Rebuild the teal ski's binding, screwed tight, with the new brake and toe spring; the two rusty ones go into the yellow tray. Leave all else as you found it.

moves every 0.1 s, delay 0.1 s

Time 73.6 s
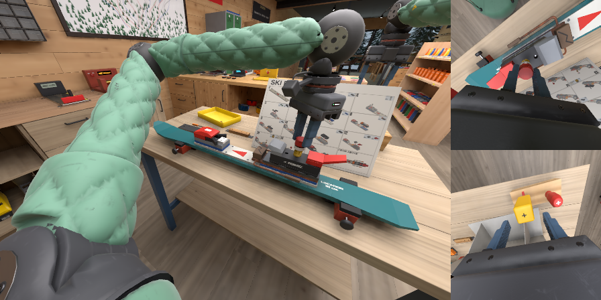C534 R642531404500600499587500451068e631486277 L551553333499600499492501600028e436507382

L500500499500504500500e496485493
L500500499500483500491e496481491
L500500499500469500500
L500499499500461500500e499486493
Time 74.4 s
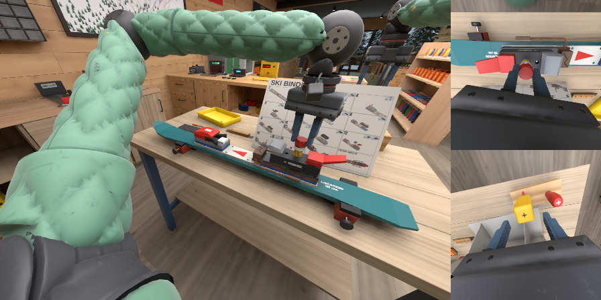C534 R642531404500600499587500451068e631486277 L551553333500600499417501555028e432490373

L500499499501444501500
L500499499500446501500e502485491
L500499499500449501500e503490493
L500499499500451501500
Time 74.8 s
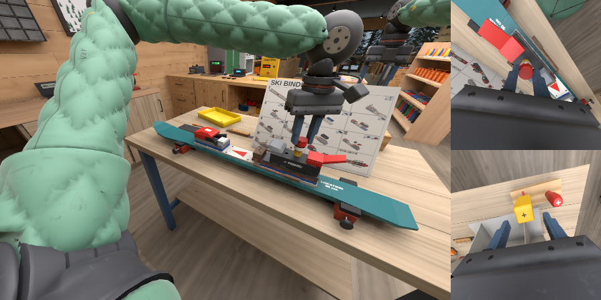C534 R642531404500600499587500451068e631486277 L551553333500600499402500479028e430482368

L500499499500448501500e504480486
L500499499500447501500
L500499499500444501500e506476482
L500499499500445502500
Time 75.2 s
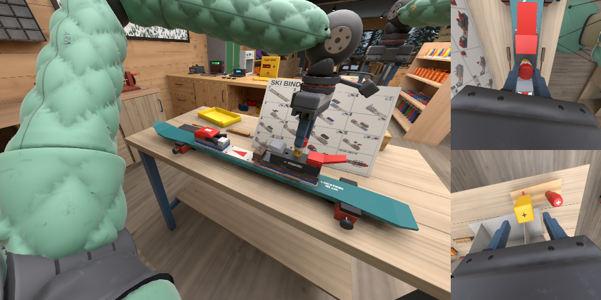C534 R642531404500600499587500451068e631486277 L551553333501600499446500416028e430471359

L500499499500445502500e508478481
L500499499500445501500e507489491
L500498499500444500500e505499500
L500498499500444500500e505502503
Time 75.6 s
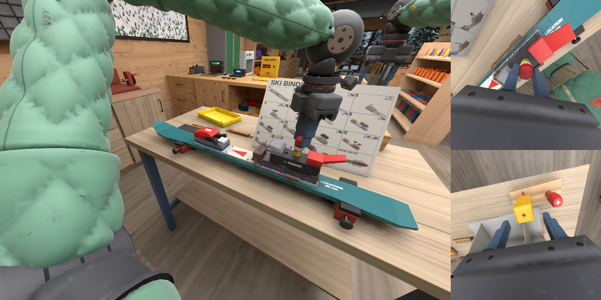C534 R642531404500600499587500451068e631486278 L551553333500600500525500403028e430464353

L500498499500444501500e505503504
L500498499500444501500e505503504
L500498499500445500500e505504505
L500498498500445500500e504504505
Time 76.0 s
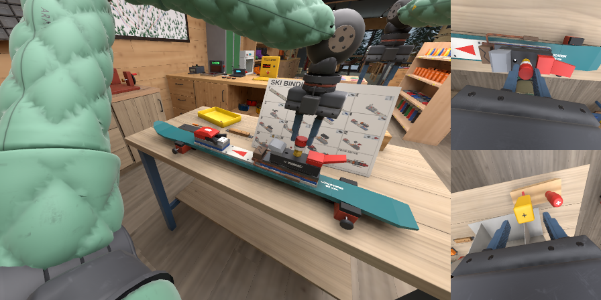C534 R642531404500600499587500451068e631486277 L551553333500600499588500452028e430464353

L500499498500444500500e505503505
L500499499500445500500e505503504
L500498499500445500500e505503504
L500498498500446500500e505504504
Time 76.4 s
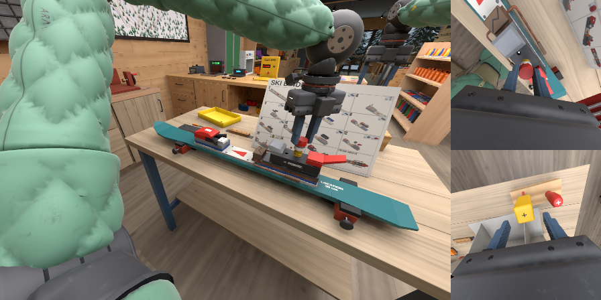C534 R642531404500600499587500451068e631486277 L551553333500600499595500532028e430464353

L500498498500445501500e506504504
L500498499500448501500e506504505
L501497499501466500500e505503504
L501495498501486500500
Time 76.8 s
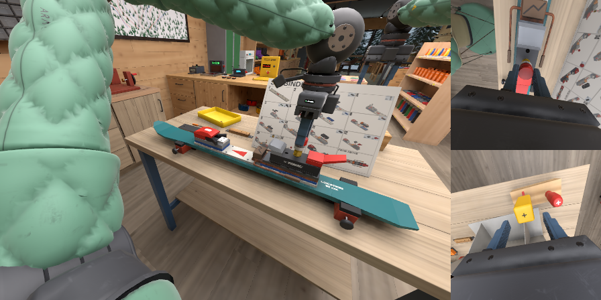C534 R642531404500600499587500451068e631486277 L551552333500600499552501586028e430464353

L500495498
hold
hold
hold
L500496499
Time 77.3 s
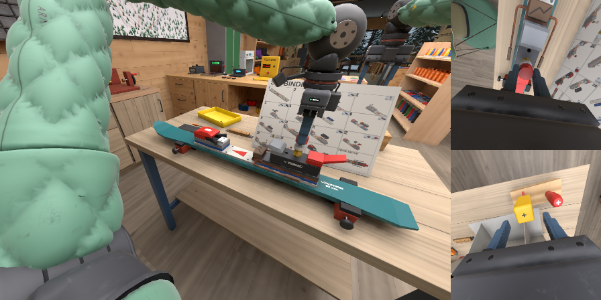C534 R642531404500600499587500451068e631486277 L551551333500600500550500587028e430464352

L500492499
L499485502500503500500
L496481506500509500500
L491486517500520500500e489520518
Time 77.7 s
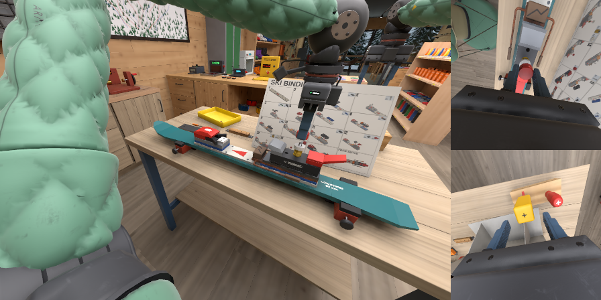C534 R642531404500600499587500451068e631486277 L550546335500600500555501584028e428464352

L486495527500530500500e485532526
L483504535500536500500e483538529
L482509536500539500500e483539527
L482515536501540500500e483540526
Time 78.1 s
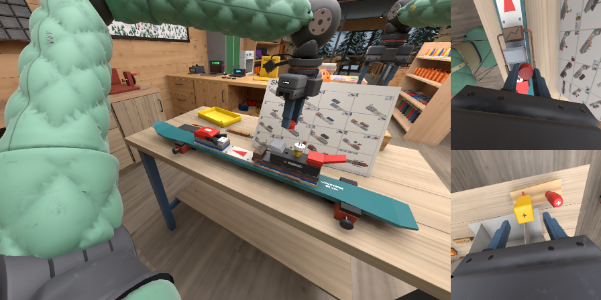C534 R642531404500600499587500451068e631486277 L543547349500600499589501546028e418478362

L483519534501539500500e484540523
L483525535501540500500e485541522
L483530535501539500500e486540519
L484535532501535500500e488538517
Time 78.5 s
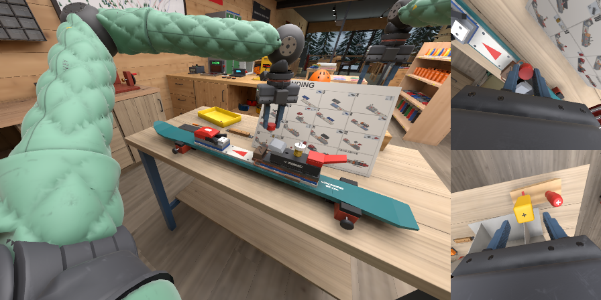C534 R642531404500600499587500451068e631486277 L536558364500600500600500490028e410494370

L486540528500532500500e491527511
L489543522500526500500e496516507
L491545517501520500500e500516508
L494546511501514500500e506505505
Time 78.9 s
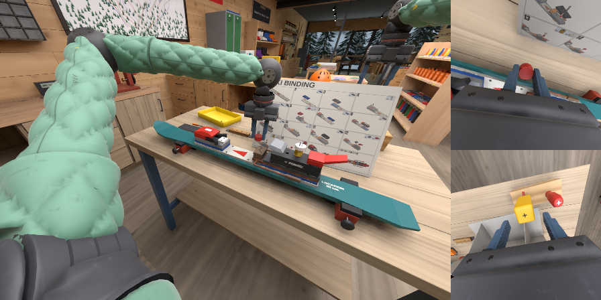C534 R642531404500600499587500451068e631486276 L530577375500600500588500452028e405503373

L497541506501507500500
L499529502501503500500
L499516499
L500505499
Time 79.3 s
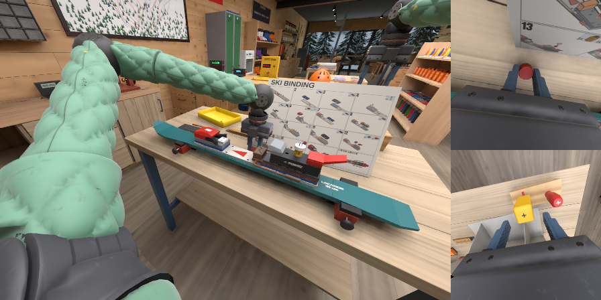C534 R642531404500600499587500451068e631486276 L529591377500600500584500446028e407504374

L500501498
hold
hold
L500499499
hold
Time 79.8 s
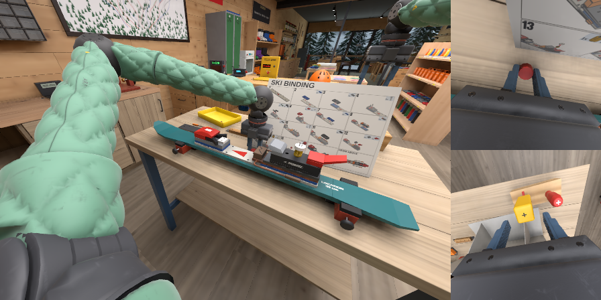C534 R642531404500600499587500451068e631486277 L529591377500600500584500446028e407504374

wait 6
L500498499500500500519
hold
hold
hold
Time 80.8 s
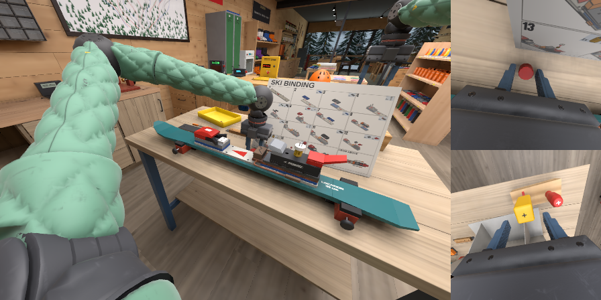C534 R642531404500600499587500451068e631486277 L529591377500600500584500446047e407504374

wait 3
L500497498
L500490498
L501479498500500500525
L502462496500502500500
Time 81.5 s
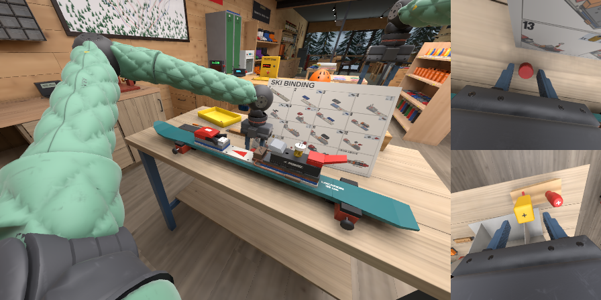C534 R642531404500600499587500451068e631486276 L529589377500600500584500446047e406503373

L503449493500506500500e502487494
L506444487500512500500e505487495
L509447482500518500500e509486496
L513450474500525501500e515484497
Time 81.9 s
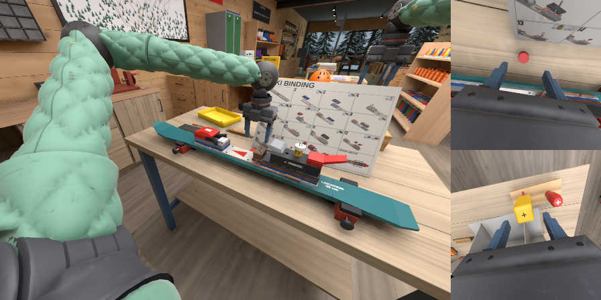C534 R642531404500600499587500451068e631486277 L531568373501600500577500436072e406496369

L516454468500532501500e519486499
L518463463500537500500e522490502
L519471460500540500500e525493505
L519480458500541500500e529496507
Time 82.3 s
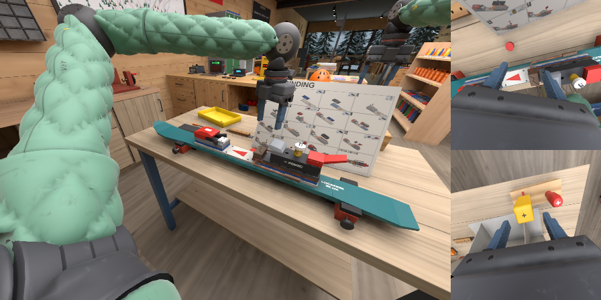C534 R642531404500600499587500451068e631486277 L538550360500600500537500407072e413489368

L520487458500541500500e531499508
L520495457500542500500e533502510
L520504459500541500500e534504511
L517517465500535500500e532510513
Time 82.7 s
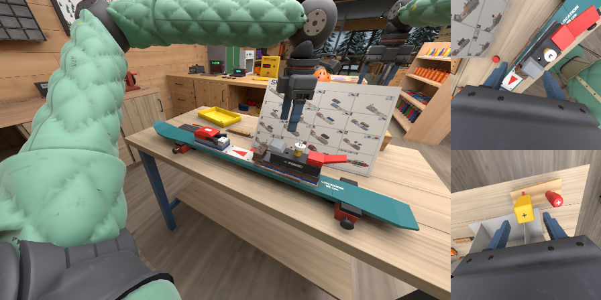C534 R642531404500600499587500451068e631486277 L546547342500600500476500403072e426488371

L512527474499525500500e527515514
L506534484499514500500e519518514
L502535494e512518512
L500531498500501500500e508516510
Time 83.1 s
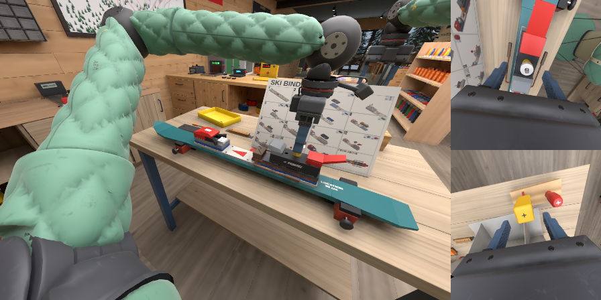C534 R642531404500600499587500451068e631486277 L551559333500600500447500415072e433493375

L500523499e507513508
L500515498e505506504
L500510498e504499500
hold
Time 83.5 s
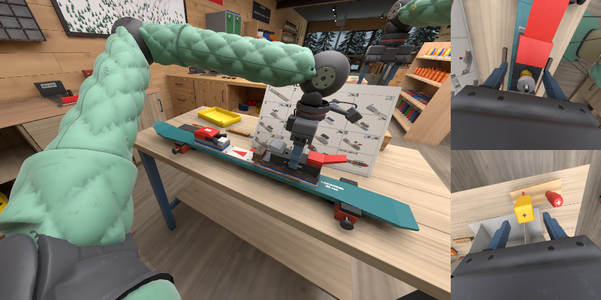C534 R642531404500600499587500451068e631486277 L551569333500600500446500416072e434494376

L501500499
hold
L500499499
hold
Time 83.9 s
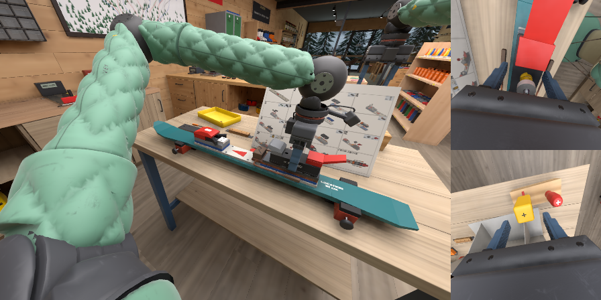C534 R642531404500600499587500451068e631486277 L551570333500600500446500416072e434494376

hold
L500498498
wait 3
L500499498500500500460
L500499498500500500460
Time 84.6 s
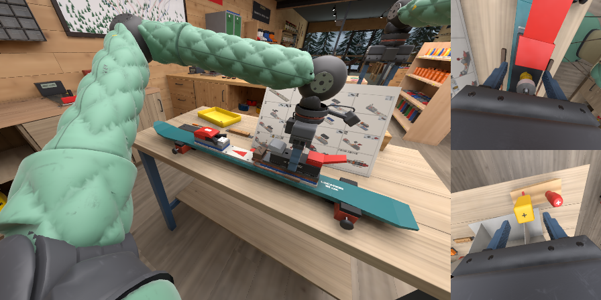C534 R642531404500600499587500451068e631486277 L550570333500600500446500416072e434494376

L500498499500500500460
L500498499500500500460
L500498498500500500490
L500498498500500500490
L501498498500500500490
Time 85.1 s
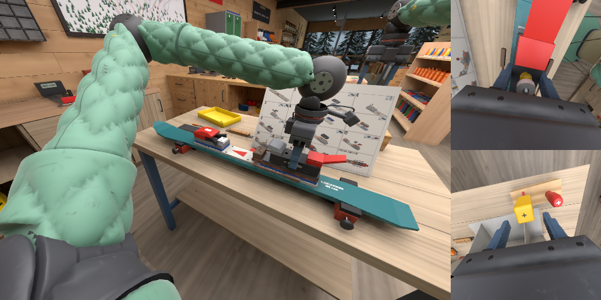C534 R642531404500600499587500451068e631486277 L550570333500600500446500416052e434494376

hold
L500498499
hold
hold
hold
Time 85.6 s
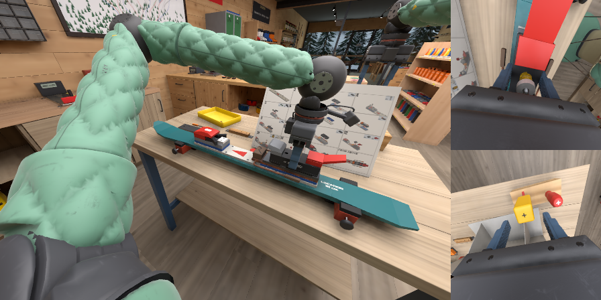C534 R642531404500600499587500451068e631486277 L550570333500600500446500416052e434494376

hold
L501495498
L501490498
L500479498
L500467499e497493496
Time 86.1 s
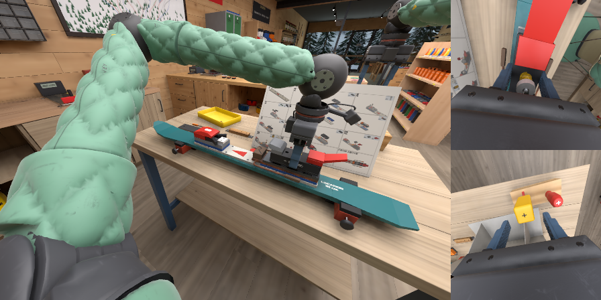C534 R642531404500600499587500451068e631486277 L550567333500600499446499416052e433492374

L500455499e497490494
L500450500e496489493
L496460504e493494495
L491472512e488501498
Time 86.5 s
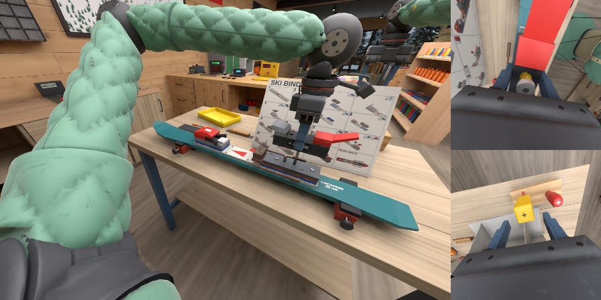C534 R642531404500600499587500451068e631486277 L550549334500600500446500416052e429487371

L483484525e479511502
L475491536e470519505
L470498542e466523505
L469503544e466524504
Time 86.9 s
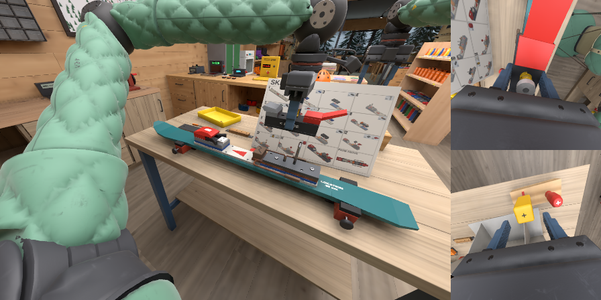C534 R642531404500600499587500451068e631486277 L542544346500600499446499416052e416492371

L468506545e466519499
L469508545e467513495
L469510544
L469512544
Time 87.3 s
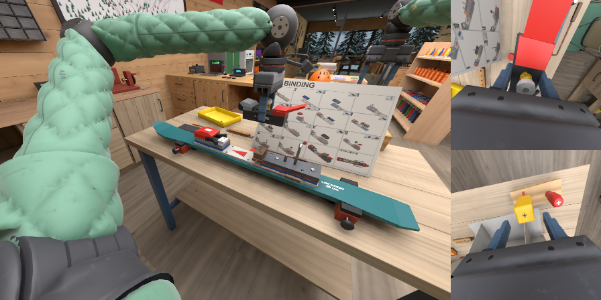C534 R642531404500600499587500451068e631486277 L528547365500600499446499416052e401499369

L469515545
L470516544501500500500
L470518543e480516497
L471519541e483514497
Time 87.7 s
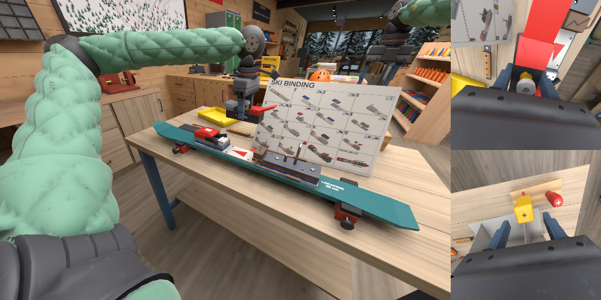C534 R642531404500600499587500451068e632486276 L515555385500600499446499416052e389508367

L472522541
L474526537
L480528529
L487530519
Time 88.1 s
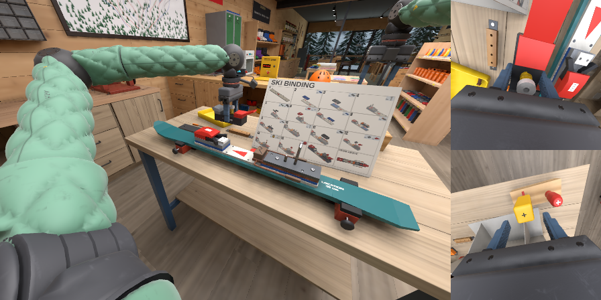C534 R642531404500600499587500451068e632486276 L503566402500600499446499416052e381516365

L494534509e502505503
L499538501e505502504
L501536498e505506506
L500529498
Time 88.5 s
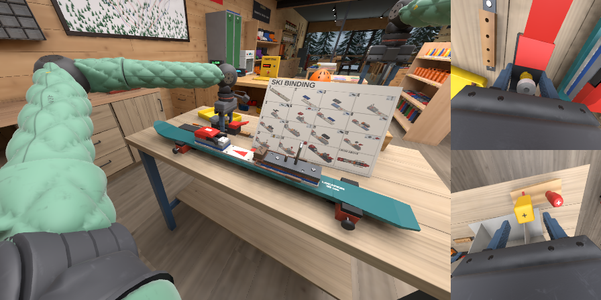C534 R643531403500600499587500451068e632486276 L501582406500600500446500416052e381518366

L500519499
L500510499e508497504
Le506494502
hold
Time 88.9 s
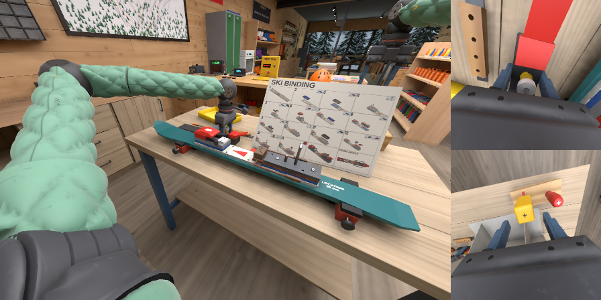C534 R642531403500600499587500451068e632486276 L501590406500600500446500416052e381518366

hold
hold
L500499499500500500520
hold
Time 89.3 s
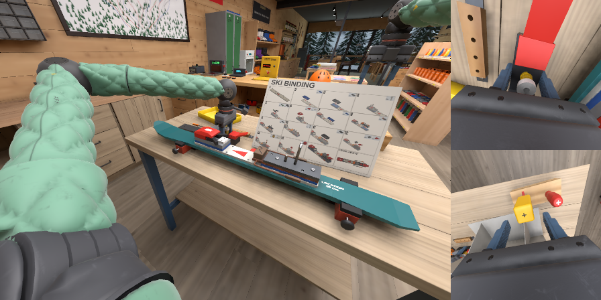C534 R642531404500600499587500451068e632486276 L501590406500600500446500416052e381518366

hold
hold
hold
hold
R500512500501500500500
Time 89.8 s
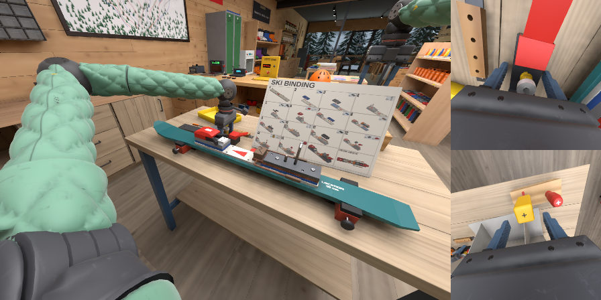C534 R642531404500600499587500451068e632486276 L501590406500600500446500416072e381518366

R500527501
R501535501
R501533500
R500528499
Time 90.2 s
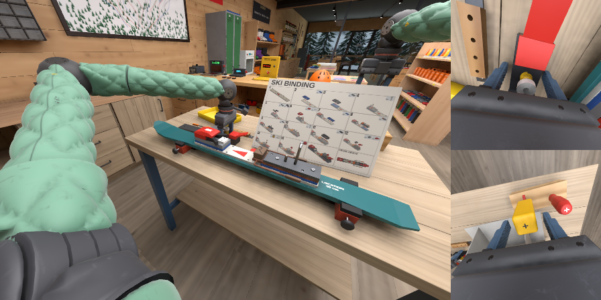C534 R642545405500600500587500451068e635490277 L501591406500600500446500416072e381518366

R500521498
R500515498
R500509498
R500504498
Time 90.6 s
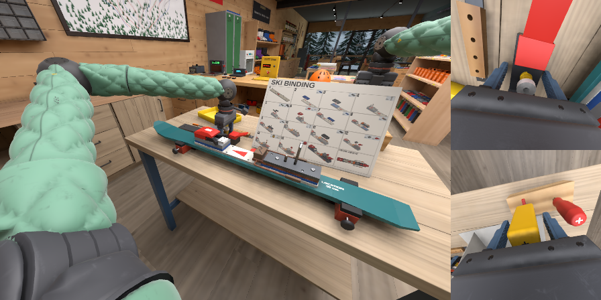C534 R642553405500600500587500451068e638493276 L500590406500600500446500416072e381518366

hold
hold
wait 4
R499498499
hold
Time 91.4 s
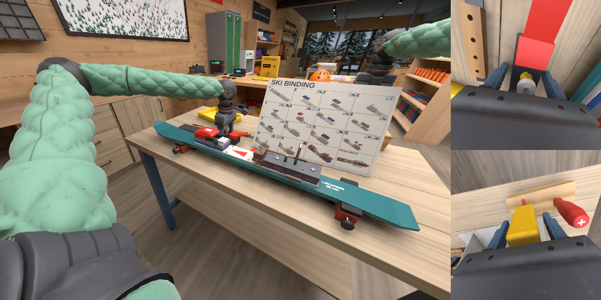C534 R642553405500600500587500451068e638493276 L501590406500600500446500416072e381518366

hold
hold
R501498498501500499460
R501498498500500499460
R500498498500500500460
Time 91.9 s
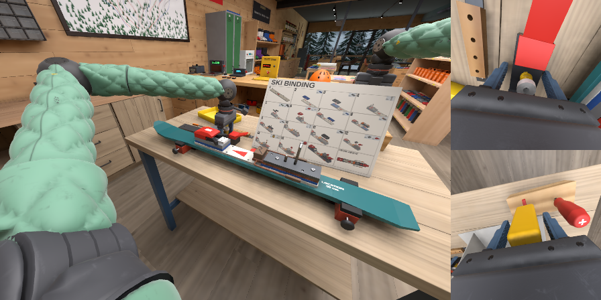C534 R642553405501600501587500451066e637493276 L501590406500600500446500416072e381518366

R500499498500500500460e494506511
R500499498500500500490
R500499499500500500490
R500499499500500500490
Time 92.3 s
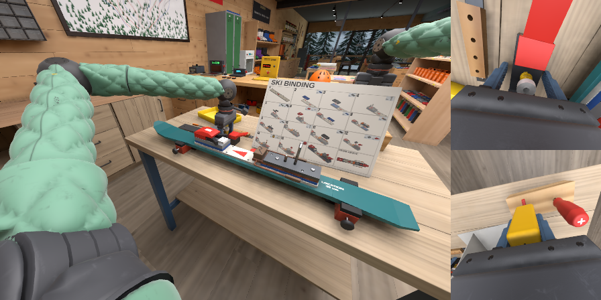C534 R642553405501600500587499451042e637492277 L501591406500600500446500416072e381518366

hold
R500499498
hold
hold
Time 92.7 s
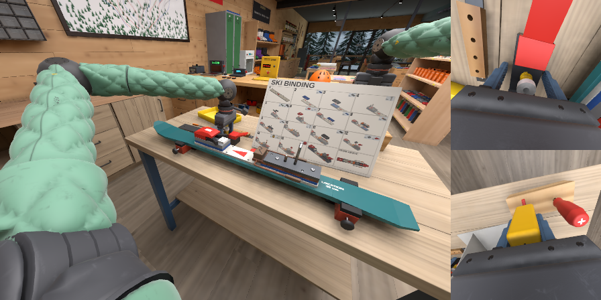C534 R642553405501600500587499451042e637492277 L501591406500600500446500416072e381518366

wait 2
R500497498
R500492498
R500479498
R500464498
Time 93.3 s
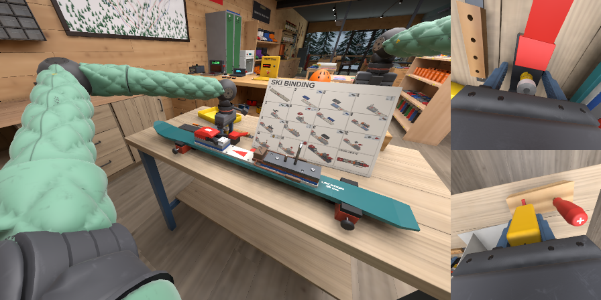C534 R642550405501600500587499451042e636491276 L500591406500600500446500416072e381518366

R500449498
R500440498
R500437498e475494517
R500440498e472497520
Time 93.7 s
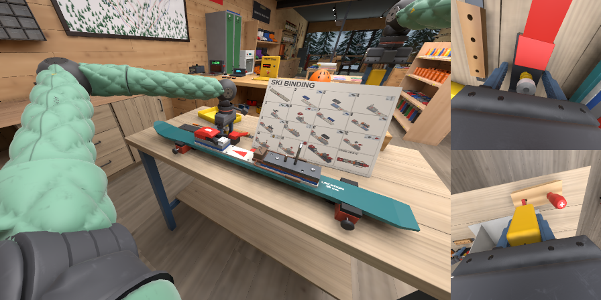C534 R642527405500600500587500451042e630486278 L500590406500600500446500416072e381518366

R499440496500499500500e472498521
R496442494500497500500e472500521
R492443488501494500500e476495516
R487445482500490500500 L500496498
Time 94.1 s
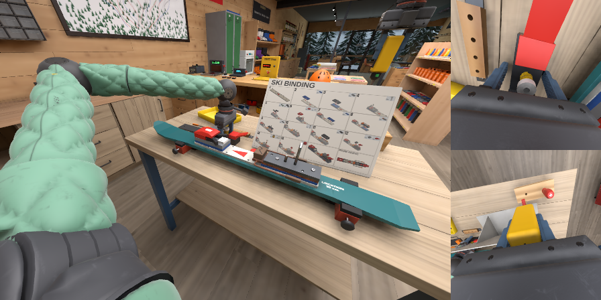C534 R640503403500600500589500455042e621480280 L501591406500600500446500416072e381518366

R482450475500486500500 L500487498
R476457470500481500500 L501476498
R472468464500477500500 L502462497
R469477459500475500500 L504453494500499498460e504489498
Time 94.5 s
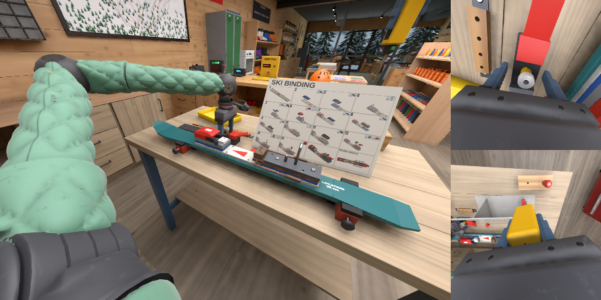C534 R631485391501600501598499481042e622470269 L501581405500600500446500416072e381515365

R467487457500473501500e514485468 L513454482498498494460e502493498
R464494456500472501500 L523461470496497489460
R463502457499472500500 L530466462494497486460
R465507457499472500500 L533469458493496484464
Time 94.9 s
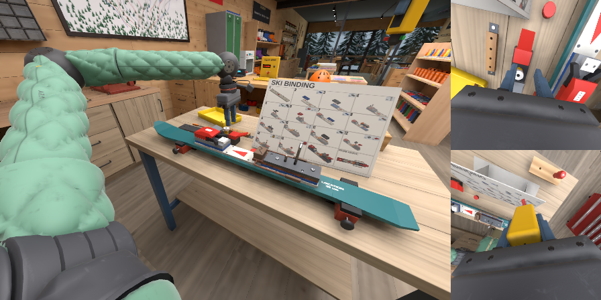C534 R616482373501600501598499521042e630463251 L509564395514599495450503414032e380512363

R465512457499471501500e521503475 L535471454492496483500e500501501
R466515457500472501500e520505477 L535472453492496483500e501503502
R465519458500473501500e520508480 L536474452492496482500e502502502
R466521460499474501500e519510485 L536475453492496482500e503501503
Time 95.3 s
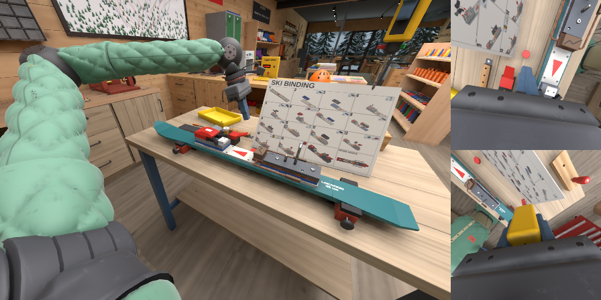C534 R601489356501600501581499558042e639463238 L524553376538591487456505410000e379511363

R467526460499474501500e520512488 L537475452491496482500e505501504
R470529463499476501500e519514490 L536476453490496482500
R471534464499476501500e518516493 L537476451490497482500
R472535466500478500500 L536476451490497482500
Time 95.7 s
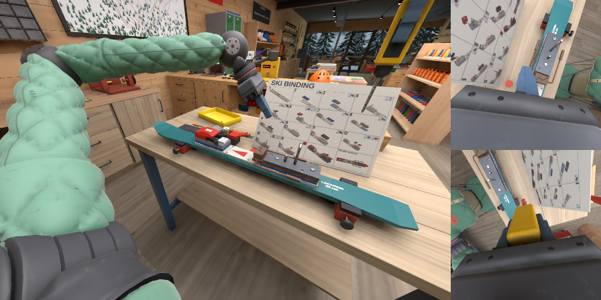C534 R587502340500600500554500584042e647467230 L540543356561576479463504407000e381511364

R476537471500482500500 L534477454490497483500
R481539476500485501500e515517503 L533479457491497484500
R488532485499490501500e511514505 L534486467494498489500
R495522492e507510506 L534494477497500494500
